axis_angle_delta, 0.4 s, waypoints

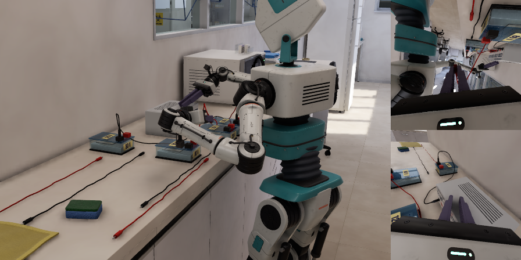R 623 65 1054, 14 85 -50, 99 -16 0, 20. L 195 300 1103, 27 -94 -20, 90 32 -29, 10. Base. Camera -1060 1480 1538, 72 -64 -27, -66 -75 1

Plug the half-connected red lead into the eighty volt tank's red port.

right position: 0.0 0.0 0.1
left position: 3.6 -1.3 -3.6; rotation: 0.91 -0.39 -0.17 10.7; gripper: 0.0
base: 0.0 0.0 0.0
